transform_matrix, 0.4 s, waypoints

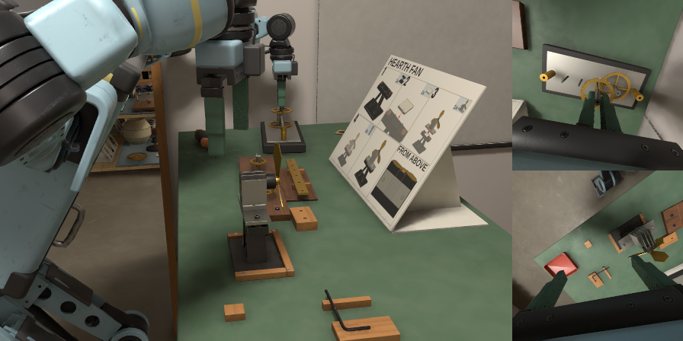R 345 -342 255, 0 0 -100, 34 94 0, 110. L 555 444 115, 0 0 -100, 12 99 0, 11. Base. Camera 295 -996 440, 12 93 -34, 99 -13 -2
right matrix: -0.941 0.339 -0.005 0.345 0.339 0.941 0.005 -0.342 0.006 0.003 -1.000 0.255; gripper: 0.110
left matrix: -0.993 0.115 -0.002 0.555 0.115 0.993 0.003 0.444 0.002 0.003 -1.000 0.115; gripper: 0.011
base: 0.000 0.000 0.000

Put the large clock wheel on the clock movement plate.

right matrix: -0.941 0.339 -0.005 0.345 0.339 0.941 0.005 -0.343 0.006 0.003 -1.000 0.256
left matrix: -0.994 0.112 -0.006 0.553 0.112 0.994 -0.005 0.444 0.005 -0.006 -1.000 0.113; gripper: 0.000
base: 0.000 0.000 -0.001
